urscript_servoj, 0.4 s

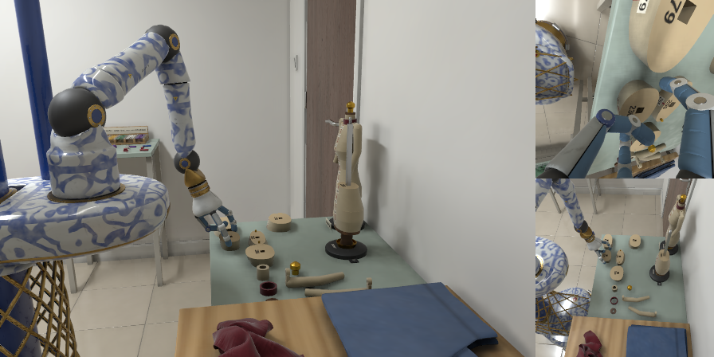R joints -59 57 -6 123 62 -16 6, 353 253 25, 35 -8 -93, 91 -20 36, 86, tips 0 29 102, 54 31 147, -54 31 147. Torso joints 590. Base. Camera 331 -967 533, 13 96 -26, 99 -14 -2
servoj([-1.0240, 0.9988, -0.1041, 2.1392, 1.0898, -0.2836, 0.0985])
rq_move(101)
set_thumb([0.000, 0.029, 0.102])
set_index([0.054, 0.031, 0.147])
set_middle([-0.054, 0.031, 0.147])
set_torso([0.590])
set_base([0.000, 0.000, 0.0000])

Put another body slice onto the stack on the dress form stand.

servoj([-1.0115, 1.0177, -0.0907, 2.1285, 1.0726, -0.2968, 0.1118])
rq_move(102)
set_thumb([0.000, 0.027, 0.100])
set_index([0.053, 0.031, 0.147])
set_base([0.000, 0.000, 0.0002])
